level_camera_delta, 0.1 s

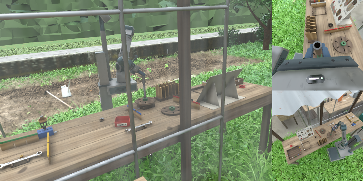R 25 367 1657, 67 65 37, 48 1 -88, 28. Base. Camera 1464, -3 29 96, 100 9 0

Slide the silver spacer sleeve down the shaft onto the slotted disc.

R500521501500500500472 B500500500
